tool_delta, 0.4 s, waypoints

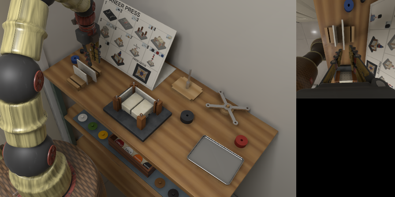R -217 943 970, 1 100 -1, 66 0 75, 24. Base. Camera 1081, 2 78 62, 100 -3 0

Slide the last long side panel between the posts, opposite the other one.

R548493516500501500500
